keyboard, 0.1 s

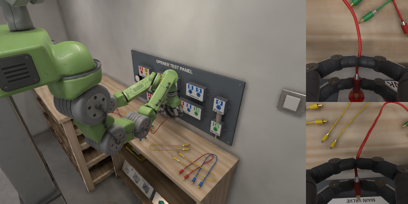R 87 625 874, 10 99 7, -62 0 78, 0, tips 18 -7 130, 18 6 130, -18 11 129, -18 -11 130. L 14 699 1041, 13 99 11, -65 0 76, 0, tips 19 8 130, 18 -5 131, -18 -11 129, -18 11 129. Base. Camera 805, -3 51 86, 100 6 0

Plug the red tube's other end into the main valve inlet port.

L> d1 r3 w1
